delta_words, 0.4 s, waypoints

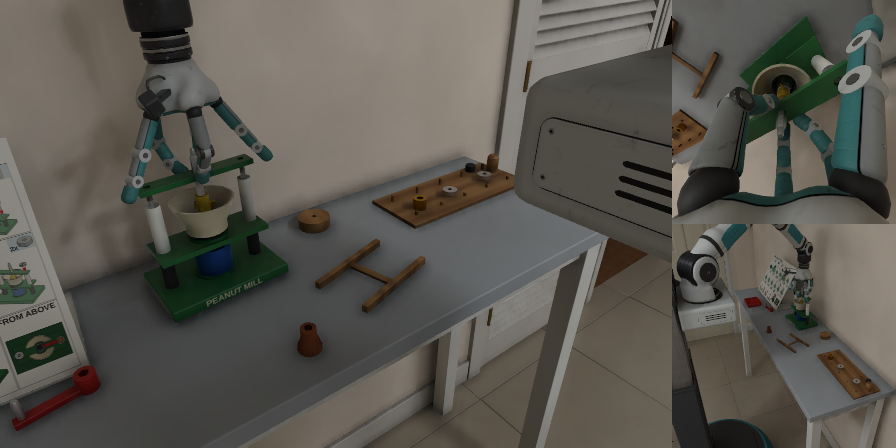R -210 251 614, 3 100 -1, -61 3 79, 25, tips 0 -23 146, 100 -33 140, 12 15 146, -11 15 146, -98 -32 141. Base. Camera 1288, -2 49 87, 100 4 0

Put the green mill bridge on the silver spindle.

R down 11 away 1 close 15t500521487i499500501m502485494r497484494l498499498 B500500500
